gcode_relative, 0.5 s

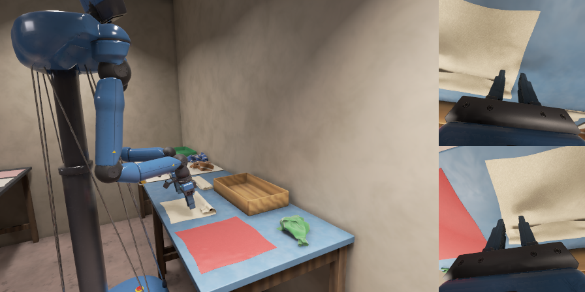R 357 -120 61, 18 -1 -98, -4 100 -1, 30. L 350 110 62, 18 0 -98, -5 100 0, 30. Base. Camera 83 -1223 541, 36 92 -17, 93 -37 -4

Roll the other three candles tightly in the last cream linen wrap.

T1 G91 G1 X-72.6 Y-4.1 Z-13.3 A0.0 B7.2 C-0.1 S29.8
T2 G91 G1 X-76.2 Y0.3 Z-13.3 A-0.2 B6.7 C0.6 S29.5
